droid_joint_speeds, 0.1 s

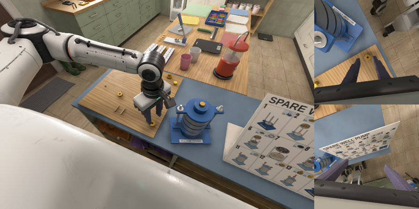R joints 147 70 -115 101 -66 115 -119, 361 -399 1201, 0 0 -100, -48 -88 0, 128. L joints 85 41 -97 120 82 -83 -34, 369 142 905, 0 0 -100, -92 40 0, 46. Torso joints 401. Base. Head 23 54. Camera 137 29 1360, 54 23 -81, 39 -92 0

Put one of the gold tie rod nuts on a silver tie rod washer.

[0.00, 0.00, 0.00, 0.00, 0.00, 0.00, 0.00, 0.00, -0.03, 0.03, -0.02, 0.03, -0.05, 0.02, 0.10, 0.64, 0.000, 0.000, 0.000, 0.00, 0.00, 0.00]
